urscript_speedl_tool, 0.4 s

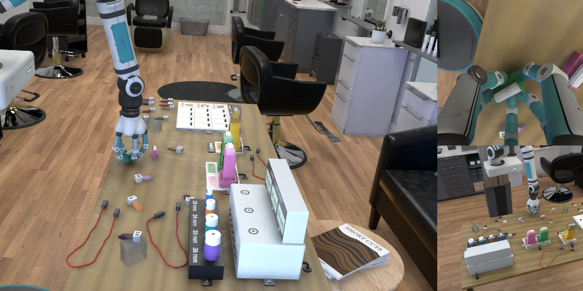R -248 678 1381, 0 100 0, 88 0 -47, 17, tips 0 -20 146, 26 -7 145, 6 14 144, -6 14 144, -28 -8 145. Camera 703, 3 41 91, 100 -8 0

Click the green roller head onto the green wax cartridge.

speedl(in_tool([0.025, 0.053, -0.156, 0.00, 0.02, -0.22]), a=5)
rq_move(251)
set_thumb([0.000, 0.000, 0.000])
set_index([0.000, 0.000, 0.000])
set_middle([0.003, -0.002, 0.000])
set_ring([-0.003, -0.002, 0.000])
set_little([0.001, -0.004, 0.000])
